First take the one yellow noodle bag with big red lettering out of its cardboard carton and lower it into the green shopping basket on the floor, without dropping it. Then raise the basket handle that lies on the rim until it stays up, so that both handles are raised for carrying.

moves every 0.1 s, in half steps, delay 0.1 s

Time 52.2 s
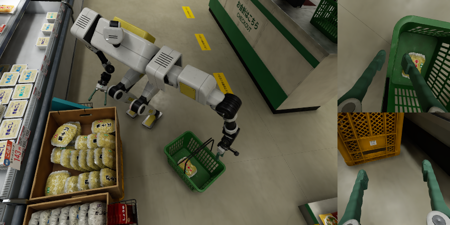C553 R373837519480539410403481514124e363739607 L627829395506600492423500436037e592681401

L506552495
L502546496
L500526497
L499508498
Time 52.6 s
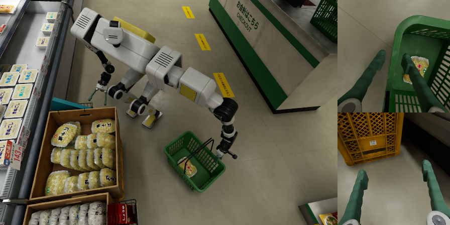C553 R373837519480540410403481514124e363739607 L628838394506600492423500436037e593691403

hold
L500500500500500500462
hold
hold
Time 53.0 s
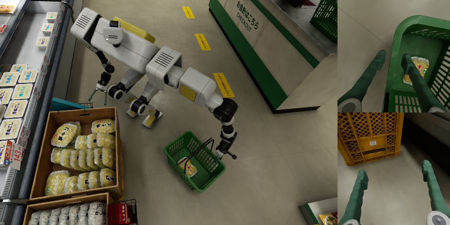C553 R373837519480540410403481514124e363739607 L628838394506600492423500436033e593691403

hold
hold
hold
L499500498
